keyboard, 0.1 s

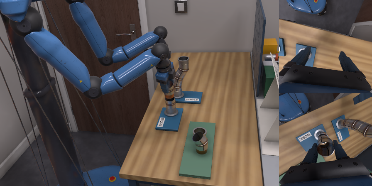R 53 685 1207, 11 93 34, 48 -35 80, 52. L 49 751 1507, 0 100 0, 22 0 97, 94. Base. Camera 873, -6 51 86, 99 12 0

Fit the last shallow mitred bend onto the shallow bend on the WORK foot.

R> a1 f1 x13
